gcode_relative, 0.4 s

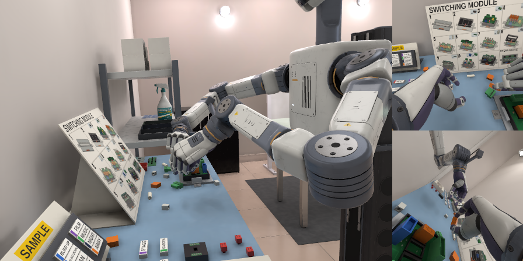R 521 -57 83, 25 62 -74, -7 78 62, 10, tips 15 29 124, 16 63 125, 7 45 63, -10 42 56, -22 42 51. L 515 65 98, 13 -48 -87, -97 -26 0, 19, tips 15 -23 124, 15 -71 125, 6 -43 74, -10 -40 65, -22 -39 59. Base. Camera 560 860 351, -11 -98 -18, -99 12 -6

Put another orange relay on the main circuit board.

T1 G91 G1 X-14.8 Y-19.1 Z9.4 A0.2 B17.6 C-17.8 S0.0
T2 G91 G1 X0.0 Y0.0 Z0.0 A0.0 B0.0 C0.0 S18.8
